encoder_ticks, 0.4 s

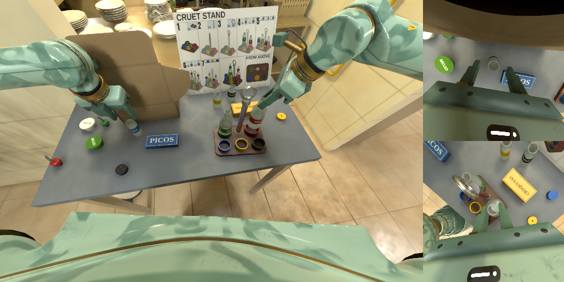R joints 99 51 -86 117 -111 83 -24, 470 -141 168, 17 37 -91, 91 -41 0, 23. L joints 117 67 -116 123 106 -87 89, 448 311 106, 21 3 -98, 11 -99 0, 58. Torso joints 311. Base. Camera 144 3 471, 51 2 -86, 4 -100 0
3176,2633,1074,3377,783,2995,1771,23,3379,2806,727,3443,3253,1057,3055,58,311,0,0,2048

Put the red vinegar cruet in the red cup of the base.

3164,2635,1070,3383,773,2983,1779,0,3379,2806,727,3443,3253,1057,3055,58,311,0,0,2048
